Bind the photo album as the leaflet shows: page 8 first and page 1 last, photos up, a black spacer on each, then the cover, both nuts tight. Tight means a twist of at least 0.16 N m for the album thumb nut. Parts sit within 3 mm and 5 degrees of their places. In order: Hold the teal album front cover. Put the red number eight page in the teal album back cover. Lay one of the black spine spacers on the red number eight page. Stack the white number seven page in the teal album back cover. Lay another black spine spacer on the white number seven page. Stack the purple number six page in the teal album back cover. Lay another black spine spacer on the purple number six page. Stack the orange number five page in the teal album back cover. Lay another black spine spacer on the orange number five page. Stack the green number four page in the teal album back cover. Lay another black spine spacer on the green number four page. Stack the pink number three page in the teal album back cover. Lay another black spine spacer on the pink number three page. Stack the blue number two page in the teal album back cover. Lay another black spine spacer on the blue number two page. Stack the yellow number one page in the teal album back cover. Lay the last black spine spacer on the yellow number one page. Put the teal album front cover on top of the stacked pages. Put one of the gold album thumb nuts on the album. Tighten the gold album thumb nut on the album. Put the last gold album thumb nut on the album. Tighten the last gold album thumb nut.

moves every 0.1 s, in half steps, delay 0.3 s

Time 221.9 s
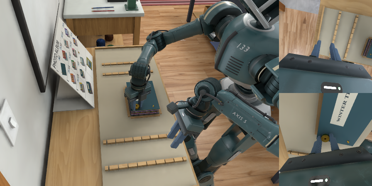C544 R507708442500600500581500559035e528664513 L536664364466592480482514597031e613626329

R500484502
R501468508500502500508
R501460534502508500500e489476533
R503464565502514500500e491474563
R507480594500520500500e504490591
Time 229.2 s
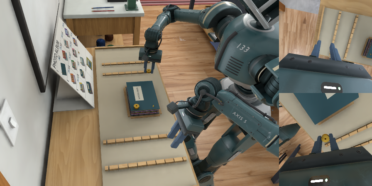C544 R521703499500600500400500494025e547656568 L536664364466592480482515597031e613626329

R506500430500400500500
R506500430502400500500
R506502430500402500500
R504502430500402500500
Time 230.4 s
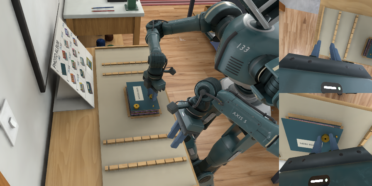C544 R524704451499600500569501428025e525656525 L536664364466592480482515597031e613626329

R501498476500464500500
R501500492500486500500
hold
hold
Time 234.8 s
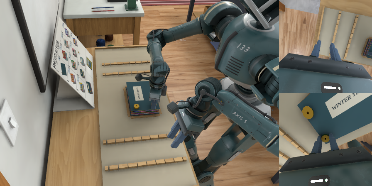C544 R526708445500600501535500594024e528664518 L536664364466592480482514597031e613626329

R498500498500516502510
R500500498498502500508
hold
hold
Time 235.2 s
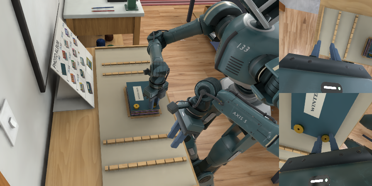C544 R526708445500600501574500568024e529666518 L536664364466592480482515597031e613626329

hold
R500500502500494500500
R498500502500482500500
R498500500502450500500
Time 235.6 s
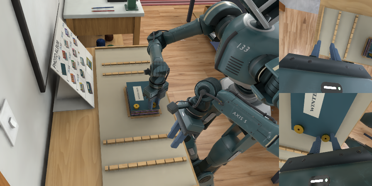C544 R526708445500600500574500568032e529667518 L536664364466592480482514597031e613626329

R500500500502418500500
R500498500500400500500
R500500502500390500500
R500500500500390500500
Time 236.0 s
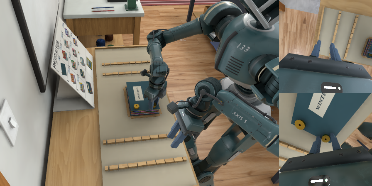C544 R526708445500600501544500590032e528664518 L536664364466592480482514597031e613626329

R500500500500388500500
R500500500500388500500
R500500500502386500500
R500500500502388500500
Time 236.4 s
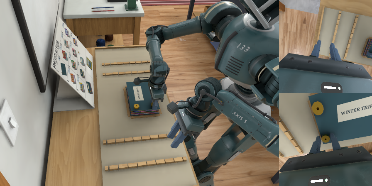C544 R526708445499600500463500593032e526659519 L536664364466592480482514597031e613626329

R500500500500388500500
R500500502500388500500
R500500500502386500500
R500498500502388500500
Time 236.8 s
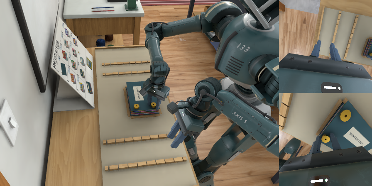C544 R526708445499600500405499532032e524654519 L536664364466592480482514597031e613626329

R500500500502388498500
R500500500502388498500
R500500500500386498500
R498500500500388500500
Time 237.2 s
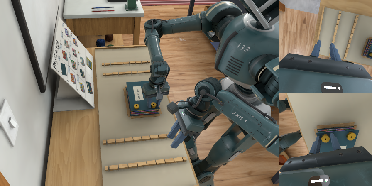C544 R526707445499600500414499449032e523650519 L536664364466592480482514597031e613626329

R500500502502390500500
R502500500502388500500
R500500500500388500500
R500500500500388498500
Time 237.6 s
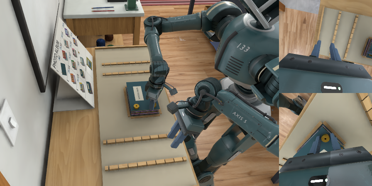C544 R526708445499600500483500401032e522647519 L536664364466592480482514597031e613626329

R500500500502388498500
R500500500502392500500
R500500500502398500500
R500500500500428500500
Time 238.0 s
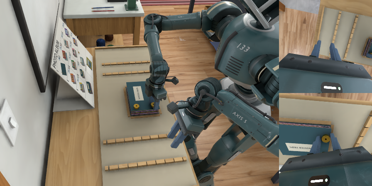C544 R526708445500600500563500423032e522644519 L536664364466592480482515597031e613626329

R498500500500460500467
R498500500500482500500
hold
hold
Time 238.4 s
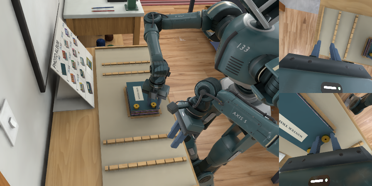C544 R526708445499600500595501468031e522642519 L536664364466592480482514597031e613626329

hold
hold
R500500500500526500500
R500500500500552500500
R500500500500580500500
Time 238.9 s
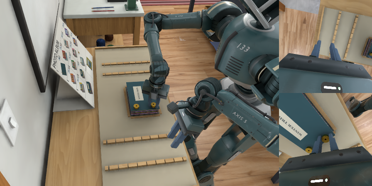C544 R526708445500600500596500470023e522642519 L536664364466592480482514597031e613626329

R498500500500602502500
R498500500500610502500
R498500500498610502500
R498500500498614502500
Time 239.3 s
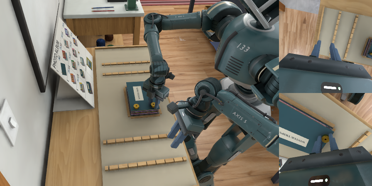C544 R526708445500600501564501423023e522644519 L536664364466592480482514597031e613626329

R498500500498612502500
R500500500498612502500
R500500500498612502500
R500500500498612500500
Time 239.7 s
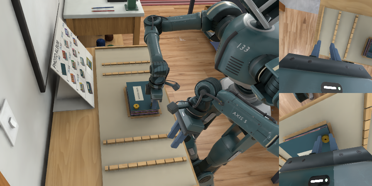C544 R526708445500600501484500401023e522647519 L536664364466592480482514597031e613626329

R500500500498612500500
R500500500498612502500
R500500500498612502500
R500500500498612502500
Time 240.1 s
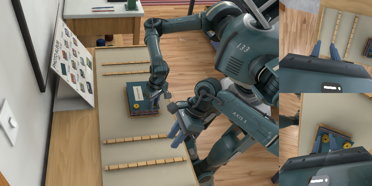C544 R526708445500600501414500448023e523650519 L536664364466592480482514597031e613626329

R500500500498612502500
R500500500498614502500
R500500500500612502500
R500500500500610500500
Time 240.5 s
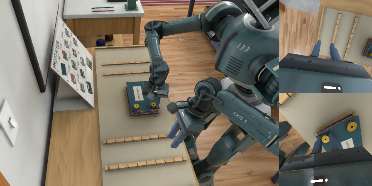C544 R526708445500600500405500531023e524654519 L536664364466592480482514597031e613626329

R500500500498614500500
R500500500498612502500
R500500498498612500500
R500498498498612500500
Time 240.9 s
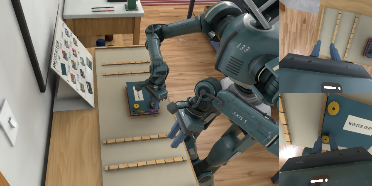C544 R526708445500600500462500592023e526659519 L536664364466592480482514597031e613626329

R500498498498608500500
R500498498498596500500
R500498498498578500500
R500498498498546502500
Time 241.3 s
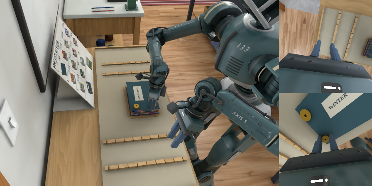C544 R526708445500600501544500590023e528664518 L536664364466592480482514597031e613626329

R500498498498516502510
hold
hold
hold
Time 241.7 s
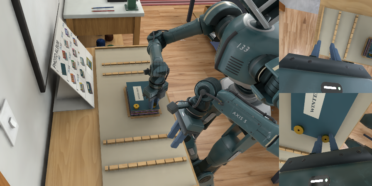C544 R526708446499600501574500567023e529666518 L536664364466592480482515597031e613626329

R500502502500496500500
R500502500500476500500
R500500500502450500500
R500500500502420500500
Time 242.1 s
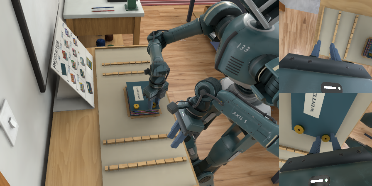C544 R526708445499600500573501568033e529666518 L536664364466592480482514597031e613626329

R500500500500400498500
R500500500500390498500
R500500500502388500500
R500500500502388500500
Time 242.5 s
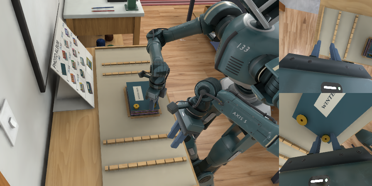C544 R526708445500600500525500597033e527662519 L536664364466592480482514597031e613626329

R500500502500390500500
R500500502500388500500
R500500500500386500500
R500500500500388500500
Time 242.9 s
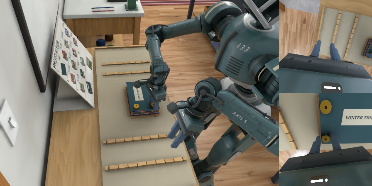C544 R526708445499600500444499583033e525657519 L536664364466592480482514597031e613626329

R500500500502388500500
R500500500502388500500
R500500500502388498500
R500500500502390498500
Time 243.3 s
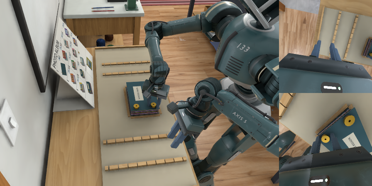C544 R526708445499600500401499511033e524653519 L536664364466592480482514597031e613626329

R500498500500388500500
R500500500500388500500
R500500502502388500500
R500500500502386498500
